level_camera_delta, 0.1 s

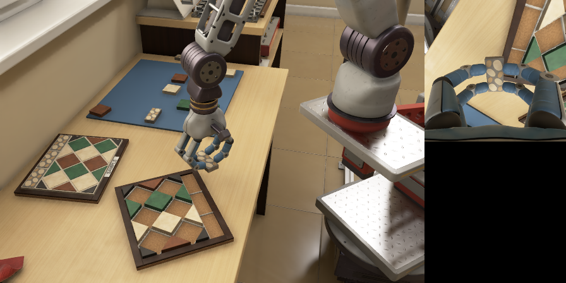R -19 611 762, 0 100 1, -83 1 -56, 24, tips 18 -21 130, 18 19 130, -18 20 130, -18 -20 131. Base. Camera 670, 0 59 81, 100 0 0

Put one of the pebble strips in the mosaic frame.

R505499447499507500485t500503499i500495498m500495498r500507497 B500500500
